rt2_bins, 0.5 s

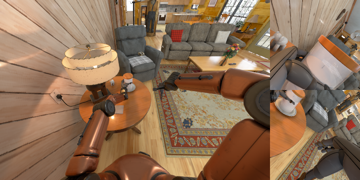R 517 -167 229, 0 0 -100, 100 0 0, 81, tips 13 -10 103, 18 89 104, 3 90 105, -11 90 102. L 813 94 105, 81 -58 0, -58 -81 0, 81, tips 12 12 102, 15 -88 104, 2 -86 106, -11 -85 103. Camera 64 2 685, 73 2 -69, 2 -100 0

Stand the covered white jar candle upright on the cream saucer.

0 128 128 128 128 128 128 0 128 128 128 128 128 128 128 128 128 128 128 128 128 128 127 128 128 128 0 128 147 125 129 110 124 126 112 128 127 118 127
